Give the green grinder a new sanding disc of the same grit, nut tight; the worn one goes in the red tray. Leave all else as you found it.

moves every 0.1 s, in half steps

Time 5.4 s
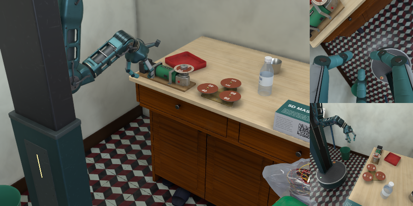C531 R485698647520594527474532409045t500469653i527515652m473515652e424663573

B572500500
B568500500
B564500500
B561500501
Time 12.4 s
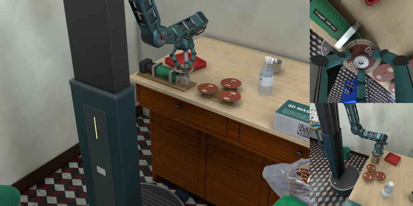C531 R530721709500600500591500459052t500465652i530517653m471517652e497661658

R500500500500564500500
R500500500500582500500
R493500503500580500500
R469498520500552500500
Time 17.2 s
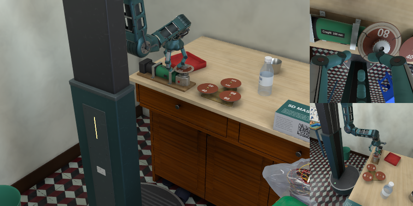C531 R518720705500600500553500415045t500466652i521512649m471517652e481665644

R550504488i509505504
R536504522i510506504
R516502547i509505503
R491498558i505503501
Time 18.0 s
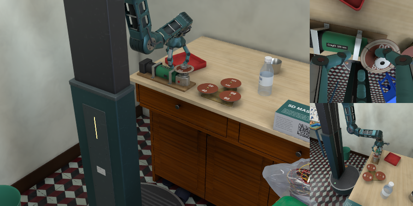C531 R519721715500600500552500415057t500466652i536521654m471517652e485665649

R482500453i492495498
R509502439i495497499
R536504438
R550504460i507504503
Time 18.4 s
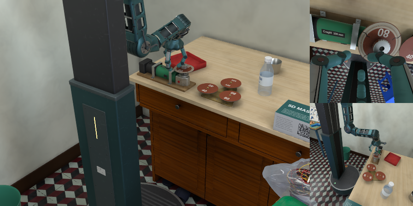C531 R518720705500600500553500415044t500466652i520512649m471517652e481665644

R550504488i510506504
R536502522i511506503
R519502543i509505502
R504500536i505503501
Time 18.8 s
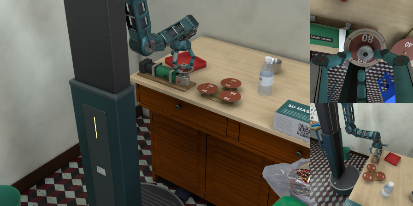C531 R526721707500600500552500414054t500466652i534519653m471517652e486665648

hold
Ri498499499
Ri496498499
R499500504i494497499
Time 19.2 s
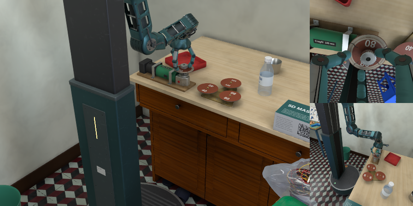C531 R526720709500600500552500415056t500466652i536521654m471517652e487664649

R487500522i493496499
R473500539i492496498
R456502531i491495498
R449502507i489494497
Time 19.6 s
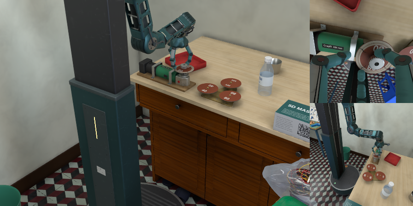C531 R522721714500600500552500415055t500466652i534520653m471517652e486664650

R458500476i490494497
R480498453
R511500441i499499500
R535502444i504502502
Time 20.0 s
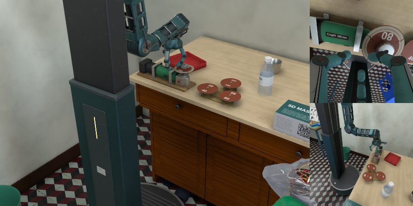C531 R517720708500600500553500415044t500466652i520512649m471517652e481665644

R548504466i508504503
R549504490i511506504
R536502522i512507504
R516502547i511506503
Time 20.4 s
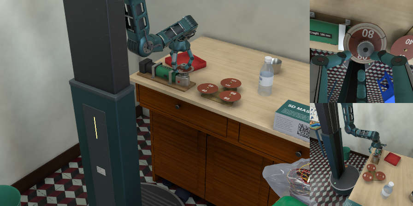C531 R525720704500600500552500415050t500466652i528516652m471517652e485665646

R491500558i507504502
R472500555i501500500
R458498534i496498500
R451498508i493496499
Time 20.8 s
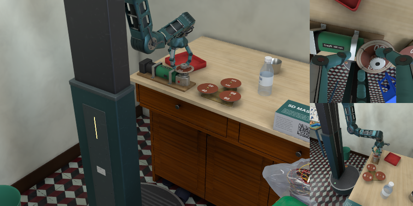C531 R521720714500600500552500415058t500466652i538522654m471517652e486664650

R462500477i492495498
R480502453i491495498
R510502437i494496498
R535504436
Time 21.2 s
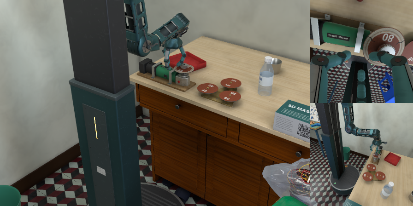C531 R516720708500600500553500415046t500466652i522513650m471517652e481665644

R552504460i506504502
R552504489i510506503
R536502524i510506503
R514500546i507504502
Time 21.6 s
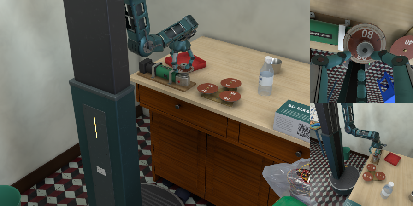C531 R525720704500600500552500415051t500466652i529517652m471517652e485665646

R490498555
R470498551
R456500531i496498500
R451500508i493496499
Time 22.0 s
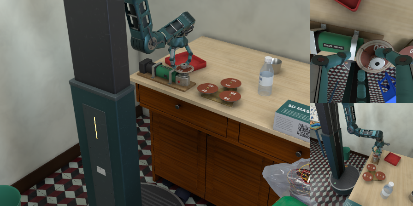C531 R521720714500600500552500415057t500466652i537521654m471517652e487664650

R462500477i492495499
R480502453i492495498
R507502438i495497499
R533504435
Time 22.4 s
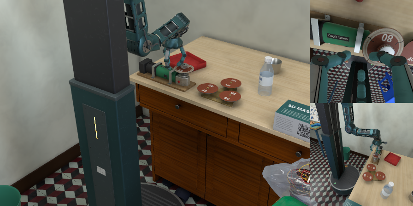C531 R517720708500600500553500415045t500466652i522513650m471517652e482665645

R548504459i506504502
R550504488i510506503
R536502524i511506503
R521502544i509505502
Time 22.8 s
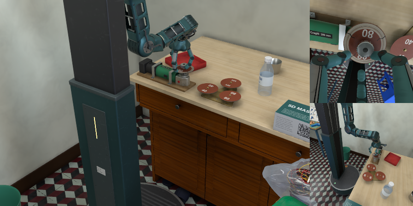C531 R525720704500600500552500415051t500466652i529517652m471517652e485665646

R521498535i505503501
R528496514
R522496501i498499500
Ri497498499
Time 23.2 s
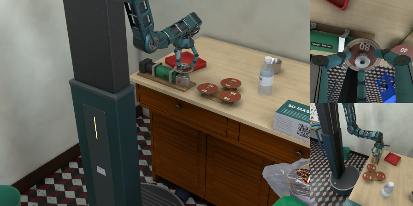C531 R530720709500600500552500415054t500466652i533519653m471517652e490664650

R502500498
Ri497498499
hold
hold
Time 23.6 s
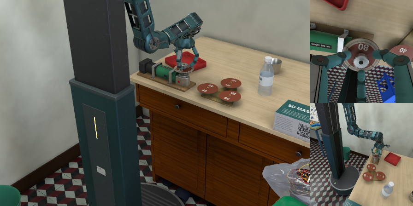C531 R530720709500600500552500415052t500466652i530517652m471517652e490664651

hold
R500500500
hold
hold
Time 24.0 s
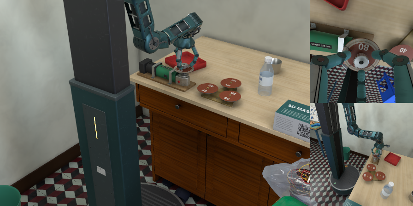C531 R530720709500600500552500415051t500466652i530517652m471517652e490664651

R471502522
R442502541
R432502532
R441500508
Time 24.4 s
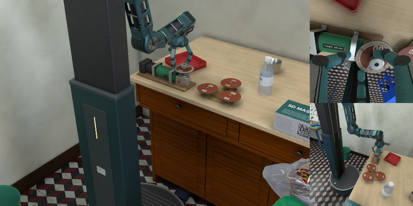C531 R523720714500600500552500415054t500466652i533519653m471517652e487664650

R460500477
R481500455i497498500
R511502441
R536504440i504502501
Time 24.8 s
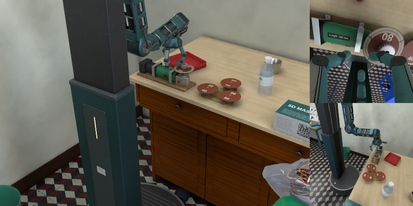C531 R516719708500600500553500415045t500466652i522512650m471517652e482665644

R552504460i509505503
R552504489i513507504
R538504523i513508504
R523502544i511506502
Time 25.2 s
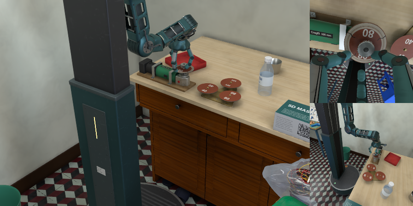C531 R525720704500600500552500415052t500466652i531518653m471517652e485665646

R522500538
R529498517
R524498501i497498499
Ri495497499
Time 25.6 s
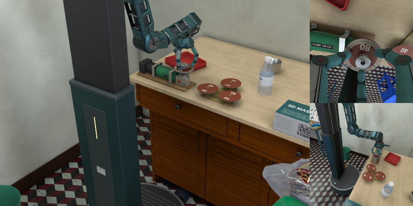C531 R529720710500600500552500415056t500466652i536521653m471517652e490664651

Ri495497499
hold
R493500503i498499500
R469500522
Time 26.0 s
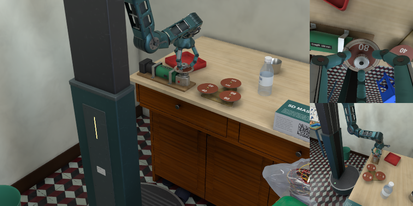C531 R530720709500600500552500415052t500466652i531518652m471517652e490664651

R443500537
R436500529
R443502506
R460500477i495497499
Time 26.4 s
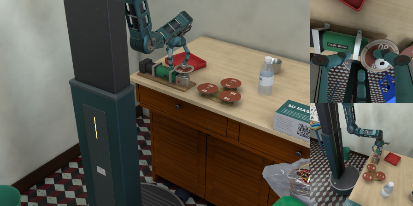C531 R519720715500600500553500415054t500466652i532519653m471517652e485665649

R479500455
R509502441i498499499
R536504440
R552504460i508504502
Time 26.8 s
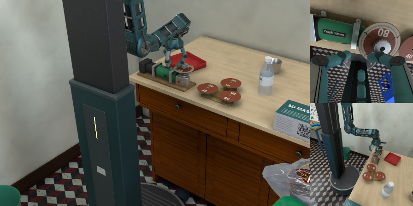C531 R518719705500600500553500415044t500466652i520511649m471517652e481665644

R552504489i511507504
R536504522i512507504
R521502544i509505503
R521500535
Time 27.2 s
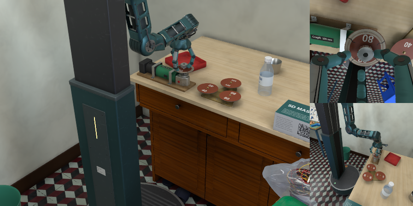C531 R526720707500600500552500415055t500466652i534520653m471517652e486665648

R528498514
R525498499i497498499
Ri496498499
Ri496498499
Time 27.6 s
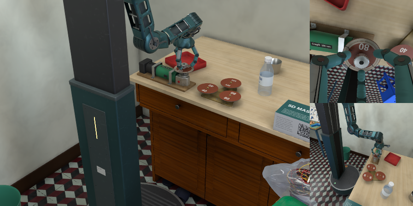C531 R530719709500600500552500415054t500466652i533519653m471517652e490664651

Ri497498499
Rt500502500i497498499m502499500
Rt500505500i495497500m504498500
hold
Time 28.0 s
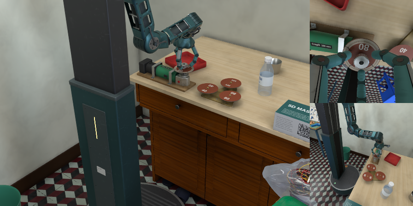C531 R530720709500600500552500415049t500468652i529517652m472516652e490664651

Rt500505500i496498500m504498500
Rt500505500i496497500m504498500
Rt500505500i495497500m504498500
Rt500505500m504498500
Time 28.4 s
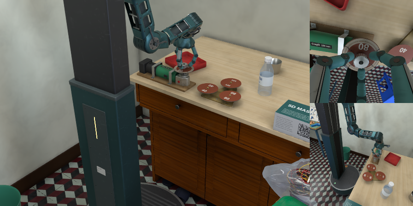C531 R530720709500600500552500415037t500474652i524514653m476514652e490664651

Rt500505500i496497500m504498500
Rt500505500i495497500m504498500
Rt500501500i499499500m501500500
Rt500503498i495497497m504497498
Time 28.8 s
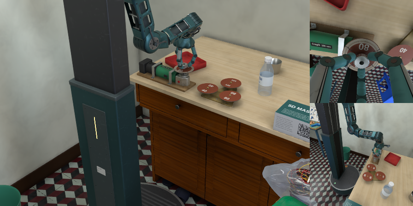C531 R530719709500600500552500415032t500477653i521512653m479512653e490664651

R500500500t500507497i491495496m509495496
R500500500500492500500t500510496i488493495m511493495
R500498500500460500500i489494495
R500496500500432500500
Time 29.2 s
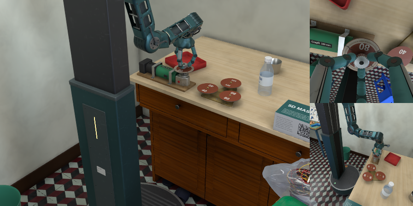C531 R530719709500600500561500421029t500477652i520512652m480512652e491663652

R500488500500444500500
R502476500
R502462502500498500500t500507497i492495496m508495496
R505454503500506500500t500506497i494496497m506496497
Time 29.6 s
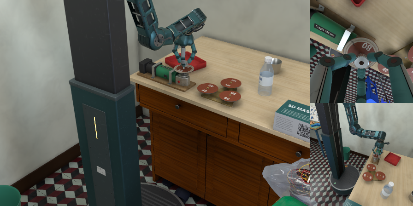C531 R530715709500600500578500438029t500477652i520512652m480512652e494662655

R512460509500512500500i493496497m507496497
R523474515500518500500t500507497i492495496m508495496
R534488522500526502500t500508497i491494496m509494496
R542498525500534502500t500509497i490494496m510494496
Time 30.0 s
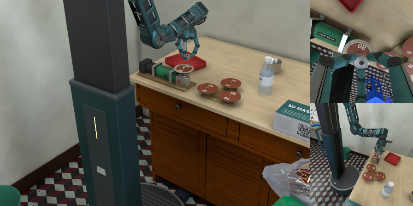C531 R534709712500600500570500429030t500477652i520512652m480512652e497661657

R545500528500538500500m509494496
R547500531500540498500m509494496
R547500531500540498500m509494496
R548502531500540498500
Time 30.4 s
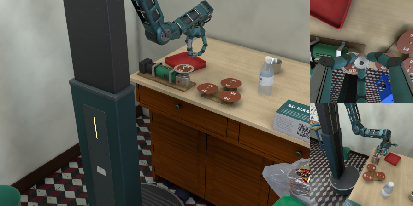C531 R544710718500600500548500412029t500477652i520512652m480512652e502659661

R548502531500540500500
R548502531500540500500
R548500531502540498500
R545500528500538498500
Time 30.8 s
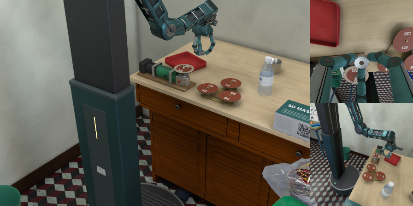C531 R554710725499600500522500402029t500477652i520512652m480512652e507656665

R541500527500536498500
R537504527500532498500
R531516519500526498500
R520530513500518500500
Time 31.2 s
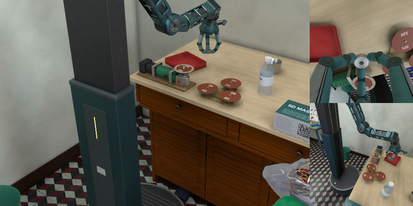C531 R561712730500600499499499400029t500477652i520512652m480512652e511652669

R511536506
R503534503i491493496m509493496
R500528500i491493496m509493496
R498522500i491493495m509493495
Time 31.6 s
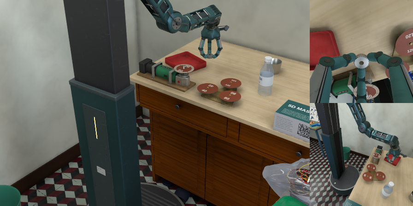C531 R563719731499600500495499400029t500477652i520512652m480512652e513651671

R500512500i491493495m509493495
Ri491493496m509493496
Ri491493496m509493496
Ri491493496m509493496
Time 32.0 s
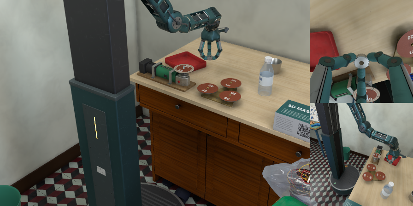C531 R563721731500600500495500400029t500477652i520512652m480512652e513651671

Ri491493496m509493496
R498508500i491493496m509493496e498510498
R500522500i491493496m509493496e498526498
R500540500i491493496m509493496e498542498
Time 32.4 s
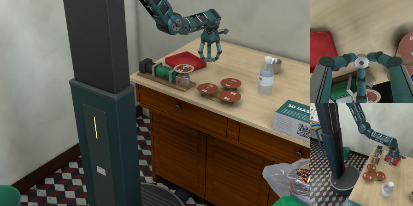C531 R562724731500600500495500400029t500477652i520512652m480512652e513653671

R500550500i491493496m509493496e500548500
R500558500i491493496m509493496e500546500
R500554500i491493496m509493496e500544500
R500548500i491493496m509493496e500546500
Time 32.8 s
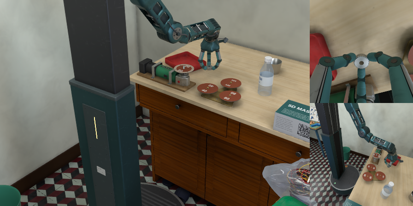C531 R563735731500600500495500400029t500477652i520512652m480512652e513662671

R500542500i491493496m508493496e498548498
R500544500i491493496m508493496e498548498
R500538500i491493496m508493496e497548497
R500524500i491493496m508493496e497540497
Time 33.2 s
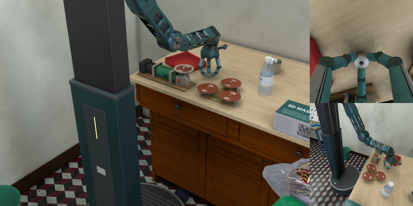C531 R563743731500600500495500400029t500477652i520512652m480512652e513672671

R500508500i491493496m508493496
Ri491493496m508493496
Ri491492496m508493496
Rt500509496i491492496m508492496
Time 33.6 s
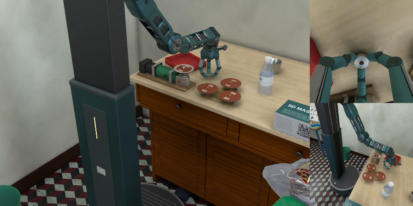C531 R563744731500600500495500400029t500477652i520512652m480512652e513675671

Ri491492496m508492496
R500502500i491492495m508492495
R500506500i491492496m508492496
R500508500i491492496m508492496
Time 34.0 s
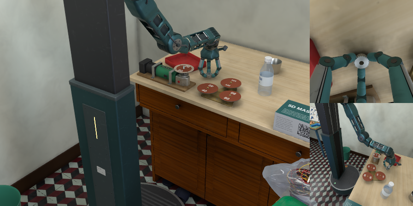C531 R563745731500600500495500400029t500478652i520512652m480512652e513675671

R500508500i491492496m508492496
R500506500i491492495m508492496
R500502500502502498500i491492495m508492496
Ri491492495m508492496
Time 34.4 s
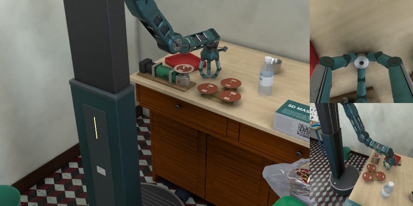C531 R563746731500600501494501400029t500477652i520512652m480512652e513675671

R498500498500500500500i491492496m508492496
Ri492492496m508492496
R500500500i492492496m508492496
Rt500505498i495495498m505495498
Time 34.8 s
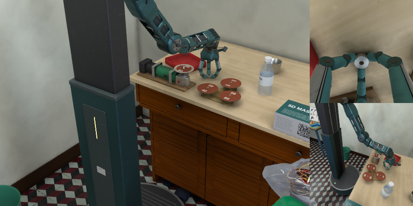C531 R563746731500600500495500400029t500477652i520512652m480512652e513675671

Rt500501500i499499500m501499500
R500492500t500499500i501500500m499500500
R500478500t500499500i501501500m499501500
R500458500t500498499i502501499m498501499
